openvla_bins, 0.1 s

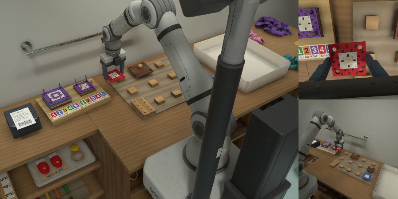R -168 -121 1490, -5 74 67, 79 -38 48, 79. Base. Camera 994, 2 -77 -64

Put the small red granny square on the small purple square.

110 128 128 128 128 128 159 128 128 128
